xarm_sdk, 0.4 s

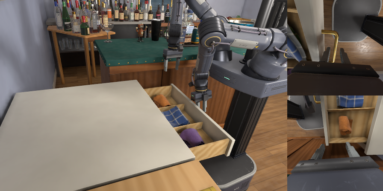R 322 -242 887, 0 3 -100, 100 -2 0, 70. L 238 -2 702, -8 21 -97, -99 5 9, 32. Base. Camera 941 679 1301, -37 -79 -49, -91 41 4
right.set_servo_cartesian([321.6, -241.7, 886.5, -179.8, -1.9, 89.1])
right.set_gripper_position(539)
left.set_servo_cartesian([237.5, -1.8, 702.3, 174.9, 12.0, -93.9])
left.set_gripper_position(247)
base.move(0.0, 0.0, 0.0)

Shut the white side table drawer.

right.set_servo_cartesian([321.6, -241.5, 886.5, -179.7, -1.9, 89.1])
left.set_servo_cartesian([237.9, -2.1, 697.1, 174.9, 11.9, -93.9])
base.move(0.1, 0.0, 0.0)
